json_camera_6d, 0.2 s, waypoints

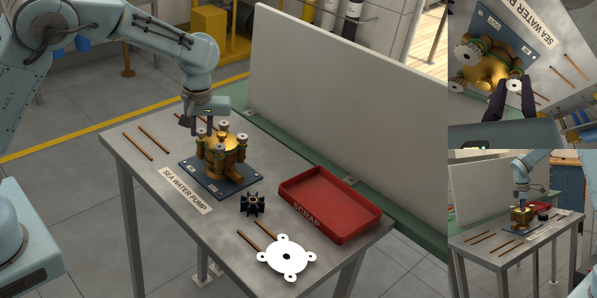R -65 -43 1044, -4 80 60, -100 -2 -4, 24. Base. Camera 717, 4 -80 -60
{"arm": {"position": [-0.065, -0.043, 1.044], "rotation": [0.024, 0.603, -0.798, -0.999, -0.019, -0.045], "gripper": 0.024}, "base": [0.000, 0.000, 0.000]}

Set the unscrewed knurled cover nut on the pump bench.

{"arm": {"position": [-0.063, -0.041, 1.039], "rotation": [0.467, 0.548, -0.694, -0.883, 0.252, -0.396], "gripper": 0.015}, "base": [0.000, 0.000, 0.000]}
